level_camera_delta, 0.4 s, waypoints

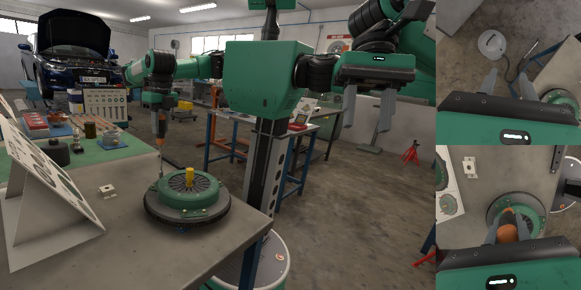R -173 201 692, -1 100 1, 57 0 82, 29. L 262 61 362, -12 88 -46, -97 0 26, 45. Base. Camera 445, 3 33 94, 100 -9 0

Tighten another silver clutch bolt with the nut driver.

R500495497500445500471 L500500500 B500500500
